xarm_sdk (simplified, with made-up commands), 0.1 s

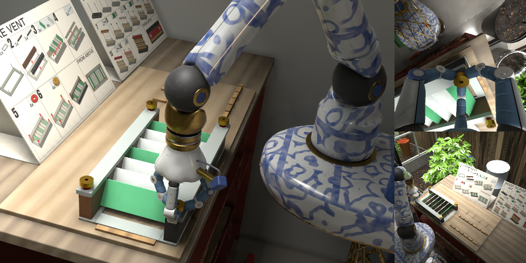R 340 354 81, -1 0 -100, 85 52 -1, 20, tips 0 -17 131, 19 7 132, -12 10 131. Camera 147 1092 707, 19 -84 -51, -96 -28 9
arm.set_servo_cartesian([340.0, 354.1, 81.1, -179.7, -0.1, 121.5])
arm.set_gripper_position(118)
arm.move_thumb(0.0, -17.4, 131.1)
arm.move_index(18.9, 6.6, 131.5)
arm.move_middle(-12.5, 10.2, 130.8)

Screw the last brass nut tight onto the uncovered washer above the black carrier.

arm.set_servo_cartesian([339.4, 355.6, 81.8, -179.7, -0.1, 116.5])
arm.set_gripper_position(29)
arm.move_thumb(0.0, -8.6, 125.3)
arm.move_index(1.3, 3.9, 121.5)
arm.move_middle(-3.0, -0.2, 122.3)
